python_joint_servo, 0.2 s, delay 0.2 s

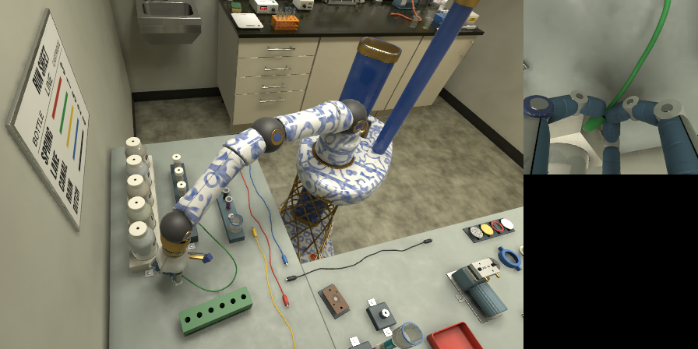R joints 34 77 32 43 -40 60 -5, 669 -276 840, 9 -10 -99, 99 -6 9, 3, tips 0 -14 132, 2 2 131, -9 6 131. Torso joints 587. Base. Camera 920 17 1706, -64 -20 -74, -43 89 13
arm.servo_j([0.594, 1.342, 0.550, 0.758, -0.690, 1.049, -0.084])
arm.gripper.move(0.003)
arm.move_thumb(0.000, -0.014, 0.132)
arm.move_index(0.002, 0.002, 0.131)
arm.move_middle(-0.009, 0.006, 0.131)
torso.move(0.587)
base.move(0.000, 0.000, 0.000)

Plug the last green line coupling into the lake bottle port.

arm.gripper.move(0.000)
arm.move_thumb(0.000, -0.009, 0.129)
arm.move_index(-0.002, -0.001, 0.127)
arm.move_middle(-0.005, 0.002, 0.128)
